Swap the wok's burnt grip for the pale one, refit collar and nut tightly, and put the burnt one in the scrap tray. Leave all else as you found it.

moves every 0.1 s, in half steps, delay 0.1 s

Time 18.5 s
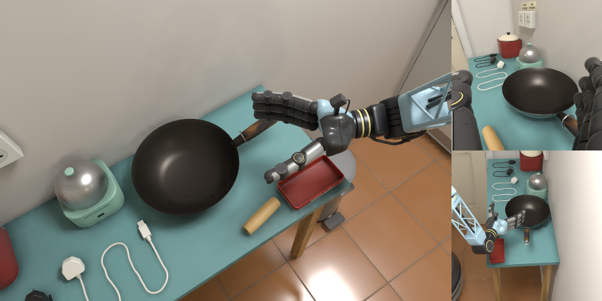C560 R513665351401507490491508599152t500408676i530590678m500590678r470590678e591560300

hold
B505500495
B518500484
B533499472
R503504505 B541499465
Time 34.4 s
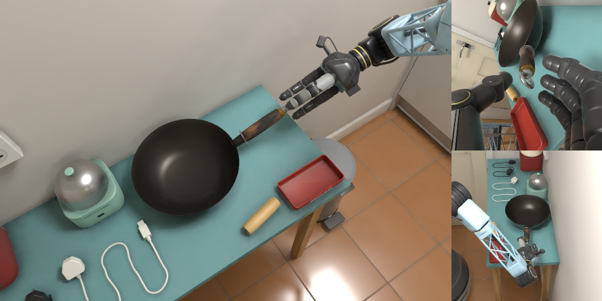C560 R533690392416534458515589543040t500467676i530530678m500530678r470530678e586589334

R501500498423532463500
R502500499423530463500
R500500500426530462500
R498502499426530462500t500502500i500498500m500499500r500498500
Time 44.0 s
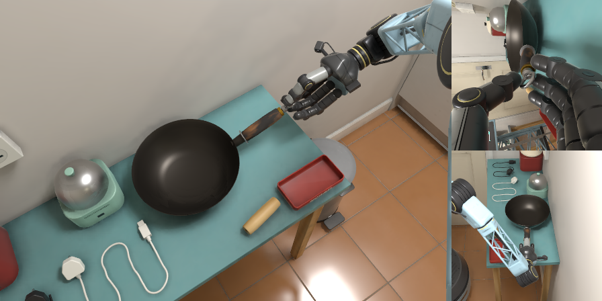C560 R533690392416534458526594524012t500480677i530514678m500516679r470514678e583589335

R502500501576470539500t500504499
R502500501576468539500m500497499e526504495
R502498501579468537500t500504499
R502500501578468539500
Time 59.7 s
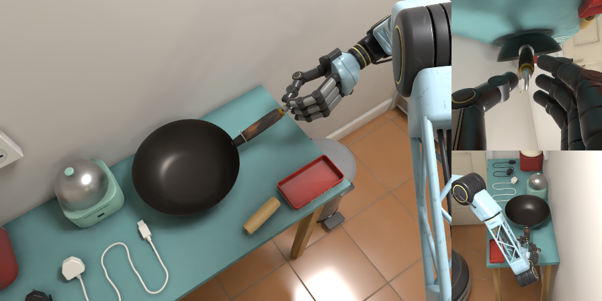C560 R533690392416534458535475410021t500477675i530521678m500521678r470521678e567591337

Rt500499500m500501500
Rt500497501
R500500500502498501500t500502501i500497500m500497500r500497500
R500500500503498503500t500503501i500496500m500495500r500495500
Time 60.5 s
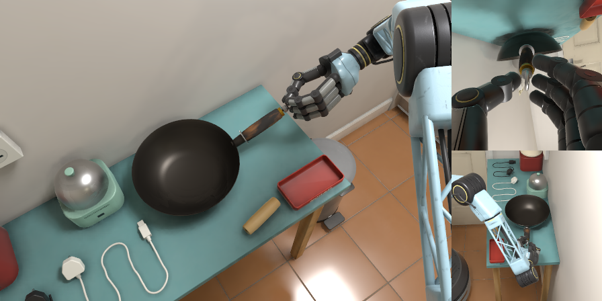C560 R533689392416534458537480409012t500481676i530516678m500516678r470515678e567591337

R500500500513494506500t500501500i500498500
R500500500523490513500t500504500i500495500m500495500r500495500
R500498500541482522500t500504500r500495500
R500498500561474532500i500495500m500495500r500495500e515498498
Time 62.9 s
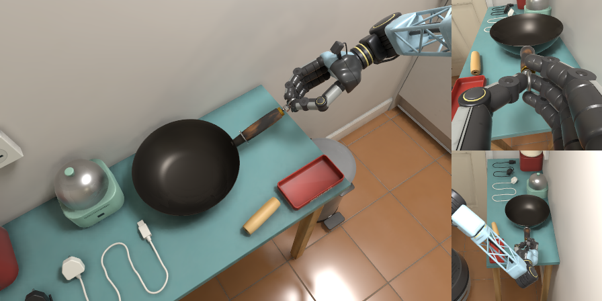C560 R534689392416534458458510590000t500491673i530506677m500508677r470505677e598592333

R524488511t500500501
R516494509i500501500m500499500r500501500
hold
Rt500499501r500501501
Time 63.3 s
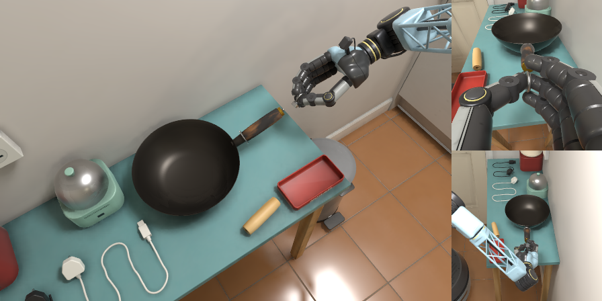C560 R539687394416535458458509590000t500491674i530506677m500508677r470505677e599592332

hold
hold
R504500514504498495500m500499500
R509502532510496488500t500501500r500499500
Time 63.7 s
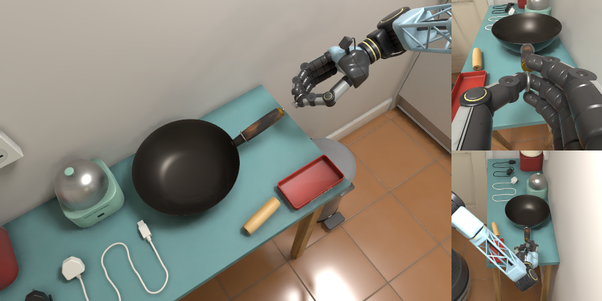C560 R539687395417536458458509590000t500490675i530506677m500507677r470506678e599593333

R506508550514494479500
R502516559519492472500t500502499i500499500
R493518558523492469500m500498499r500499499
R487518550524492467500t500503499i500498500
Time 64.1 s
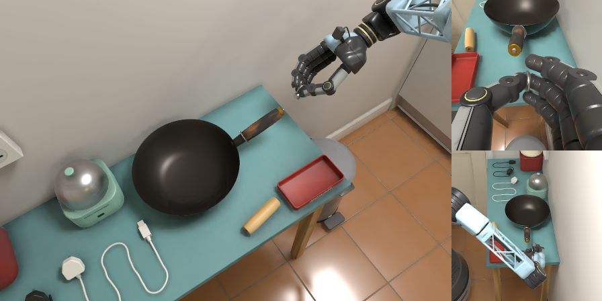C560 R540690405425552458455506589000t500491675i530506677m500507677r470505677e593594335

R480518540524492467500t500503499m500497499r500498499
R474518532525490465500t500504498
R469518522525490465500m500496499
R464518515524492467500i500499500r500499500
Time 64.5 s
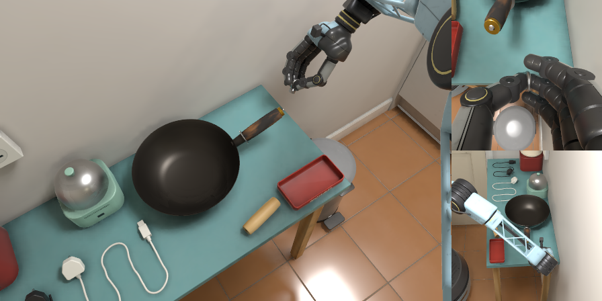C560 R536695414445576465449502586000t500492674i530504677m500508678r470503676e578589336

R460520507524492467500t500503499
R454520499524492467500e413442477
R445520488525490465500m500495498r500499500e405438470
R440520478525490465500i500499500
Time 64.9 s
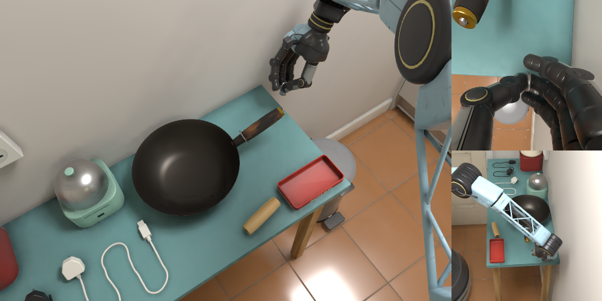C560 R529699415462589475445501584000t500492674i530504677m500507678r470503676e566581333

R443526473523492469500
R448532472520492473500
R464542479514494481500t500504499
R482550491
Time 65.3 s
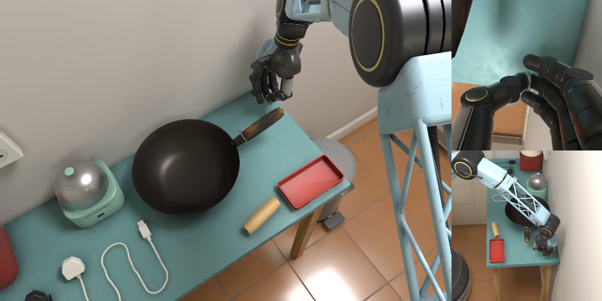C560 R517707409484598487440500580000t500492674i530503677m500507678r470502676e546571326

R499540498m500494498
R501518498501500498500i500499500r500499500
hold
hold
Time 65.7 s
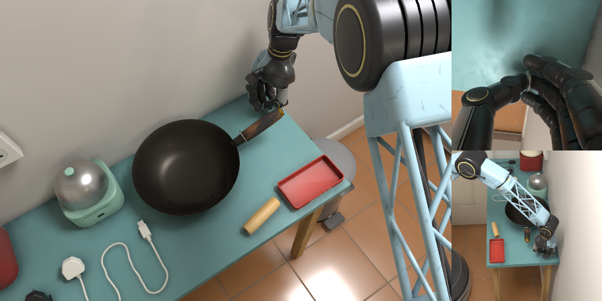C560 R517712409485598488440501580000t500492675i530502677m500507678r470501676e544574327

Rt500504498m500493498r500499500
R500500500
hold
R500502500t500503499m500494497
R500506500t500501500i500501501m500496498r500502501
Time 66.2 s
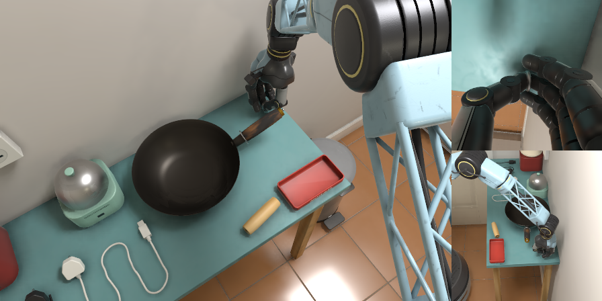C560 R517712409485598488440501580000t500492675i530502677m500507678r470501676e544574327

R500506500
R500506500t500501500
R500504500
R500506500
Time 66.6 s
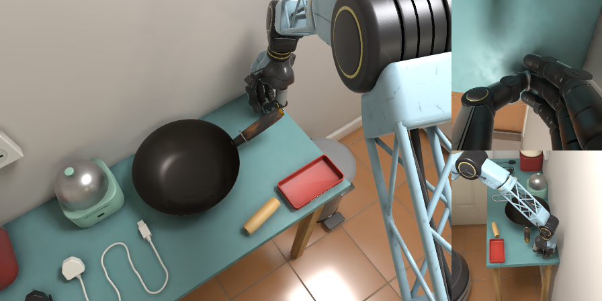C560 R517713409485598488440501580000t500492675i530503678m500507678r470502677e544574328

R500506500
R500500500t500502499m500496498r500499500
Rt500504498i500499499m500496499
hold
hold
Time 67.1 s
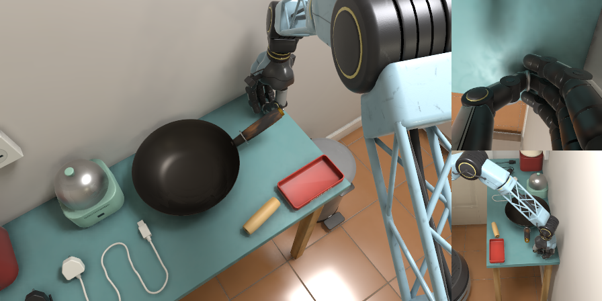C560 R517714409485598488440501580000t500491675i530503678m500506678r470502677e544575328

Rt500503499
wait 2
Rt500501499m500498499
Rt500500499m500501500
Rt500499500i500501500r500501500
Rt500499500m500501500
Rt500498500i500502500m500502500r500502500
Rt500497500i500503500m500503500r500503500
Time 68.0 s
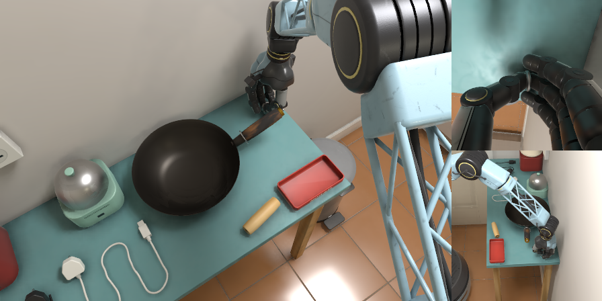C560 R517714409485598488440501580000t500490675i530503677m500508679r470502677e544575328

Rt500493500i500508500m500507500r500508500
Rt500490500i500511501m500509500r500513501
Rt500488501i500514502m500510500r500515501
Rt500487501i500514502m500511500r500515501
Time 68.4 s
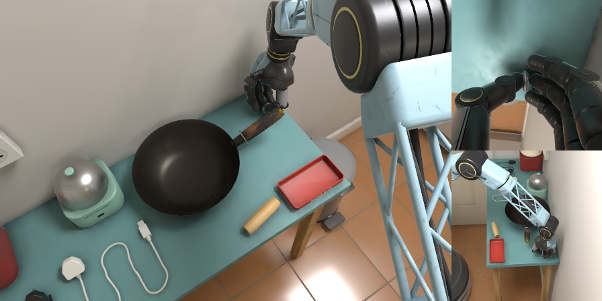C560 R517714409485598488440501580008t500484675i530511677m500515679r470511678e544575328

Rt500487500i500513500m500511499r500513500
Rt500492500i500509500m500507500
Rt500497500m500504500
hold
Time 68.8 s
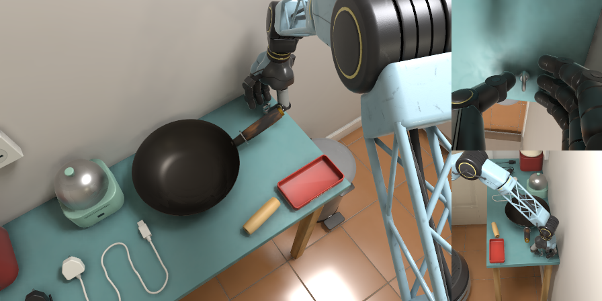C560 R517714409485598488440501580031t500471676i530525678m500526678r470525678e544575328

hold
R505468504
R513438506501498504500t500498500i500502500m500502500r500502500
R522426502502492513500t500497500i500503500m500503500r500503500
R529442494501486525500i500503500
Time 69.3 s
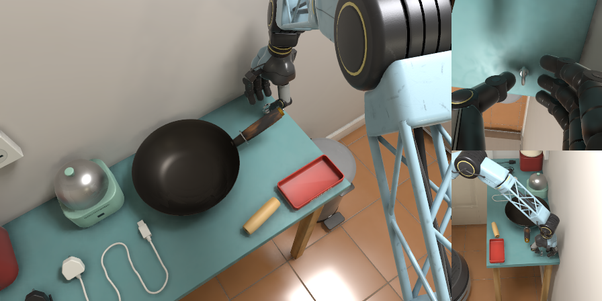C560 R518708410484598489439500579031t500471676i530526678m500527678r470526678e546571326

R532462491501482532500r500502500
R532476489503480534500
R529484486502480536500
R529486487501480538500
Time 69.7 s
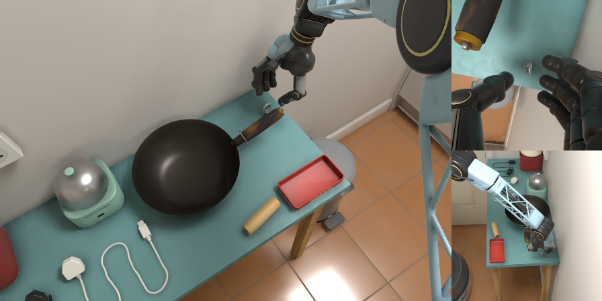C560 R524698408465593487431483570037t500469676i530529678m500529678r470529678e568566325

R529486486501480538500
R529488486502480536500
R527486485502480536500
R529486487501480538500
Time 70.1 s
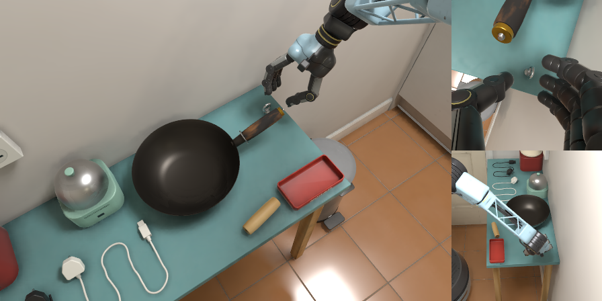C560 R528695405447583483428466560037t500469676i530529678m500529678r470529678e582569325

R529488487501480538500
R529488487502480536500
R527488487502478536500
R527488487501478538500
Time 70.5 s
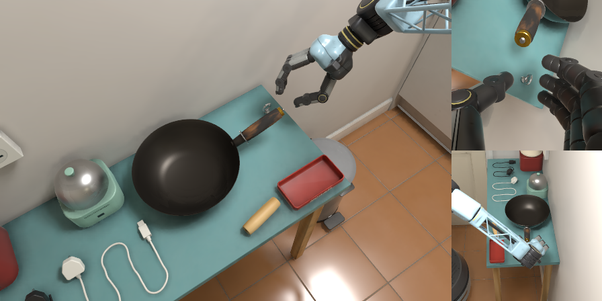C560 R534691402429566475431445548037t500469676i530529678m500529678r470529678e601580327

R527490487501480538500
R525490486502480536500e543564510
R520490483502480536500e534566512
R513494483503480534500
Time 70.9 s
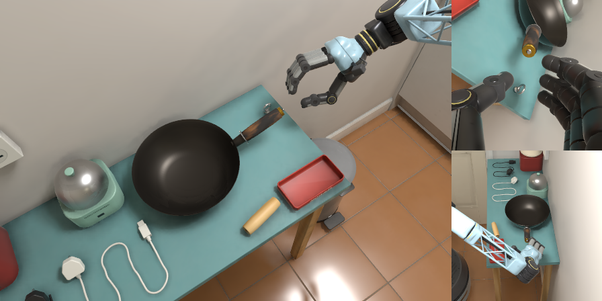C560 R538689399420550466440429538037t500469676i530529678m500529678r470529678e609590328

R493504479501486525500
R476510476499490516500
R476508483
hold
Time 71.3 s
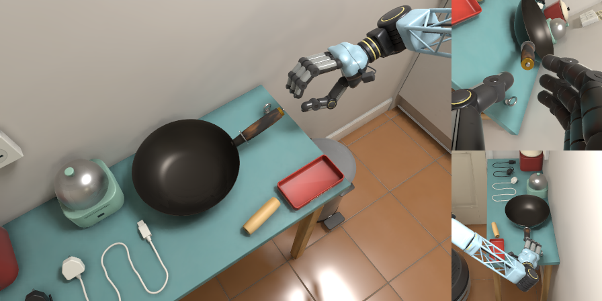C560 R537688395416535458450419531037t500469676i530529678m500529678r470529678e613599330

hold
hold
R482508491
R467514484
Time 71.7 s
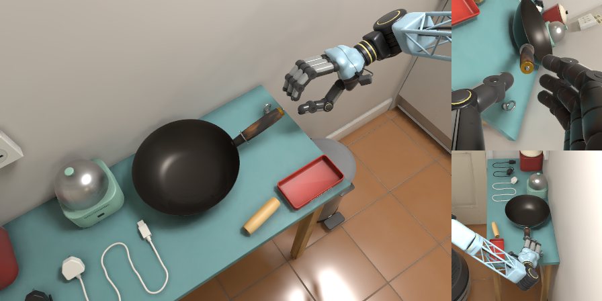C560 R536689394416534457451418531037t500469676i530529678m500529678r470529678e613600330

R462514481
R469512485
R475510486
R476510489
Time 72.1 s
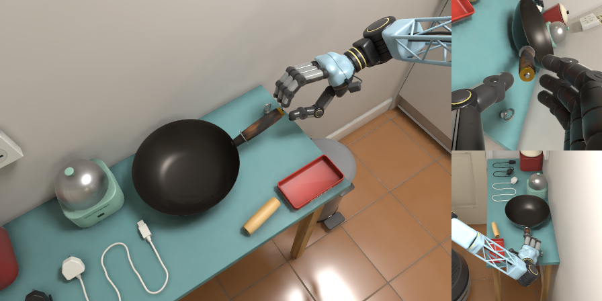C560 R529692390416534457451418531037t500469676i530529678m500529678r470529678e611599331

R486506492
R495502496
hold
Rt500502500i500498500m500498500r500499500
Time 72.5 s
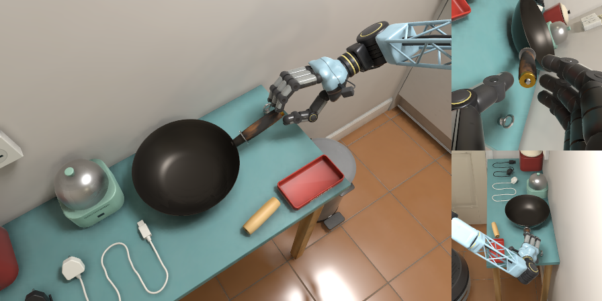C560 R527693389416534457451418531037t500469676i530529678m500529678r470529678e611599331

Rt500506500i500494500m500494500r500495500
Rt500509500i500491500m500491500r500492500
Rt500505500i500495500m500494500r500490500
Rt500505500i500494500m500499500r500495500
Rt500505500i500496500r500495500
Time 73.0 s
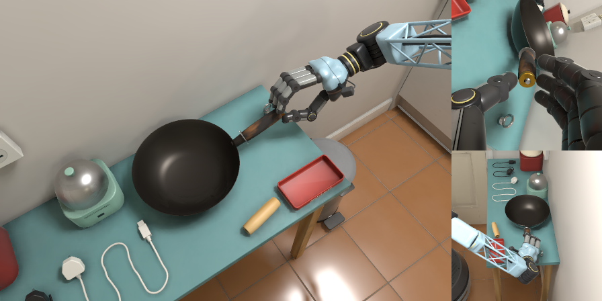C560 R527693389416534457451418531025t500475676i530522678m500524679r470521678e611599331

Rt500503499i500498499m500496499r500501500
Rt500504498i500499499m500494498r500500499
hold
Rt500505499i500498500m500492499r500498500
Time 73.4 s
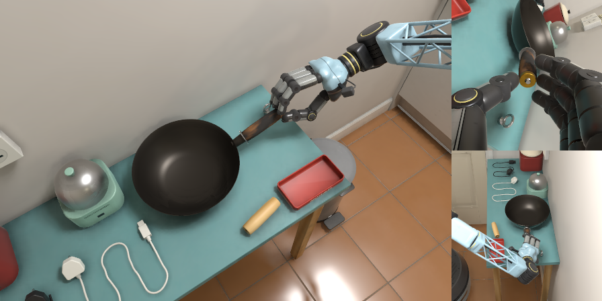C560 R527693389416534457451418531024t500477676i530519678m500524679r470520678e611599331

Rt500504499m500493499r500498500
hold
hold
R516488503
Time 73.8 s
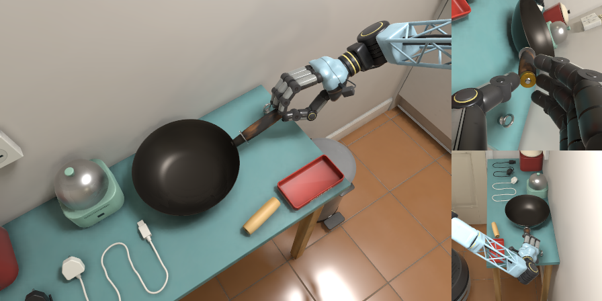C560 R527693389416534457451418531021t500478675i530517678m500523679r470518677e611599331

R531476501501500496500
R522458473506500487500e533442466
R500446435510500480500t500505499i500499500m500494498r500499500e552414444
R486434411513500477500t500506499m500493498e562398424
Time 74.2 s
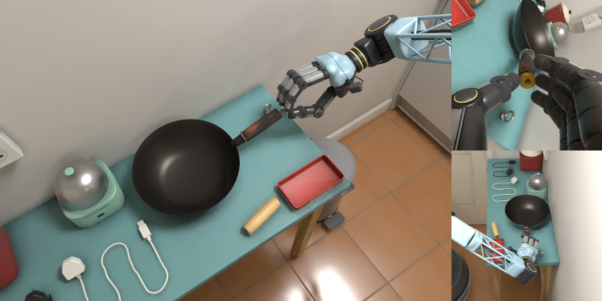C560 R530687386418540458446421529020t500478675i530517678m500522679r470518677e617589324

R482434403514500473500t500507498i500498499r500498499e557398417
R477440402515498471500m500492497e545402415
R469446397517498470500r500498500e530408419
R460460395517500470500i500499500r500499500e515414425
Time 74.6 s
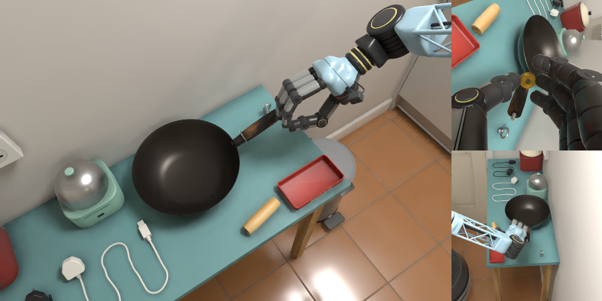C560 R526675366428559463432430521019t500479675i530516677m500523679r470517677e627568307

R453472395516500467500e498420435
R445486396516500467500e480428448
R440500399516500467500e464434460
R433512401518498468500e447440476
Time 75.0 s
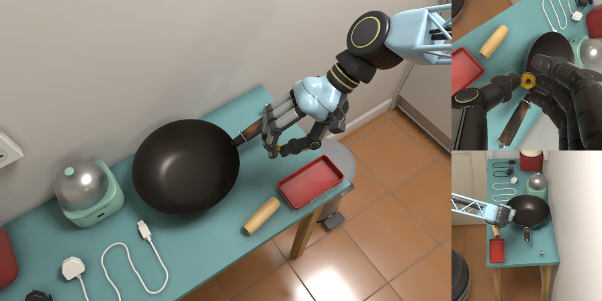C560 R518671347442576471419444514019t500479675i530515677m500523679r470516677e625556297

R431522407518498468500e428444490
R432530418515500469500e416454503
R436536427514500473500e407462513
R441540439513500477500e405474520
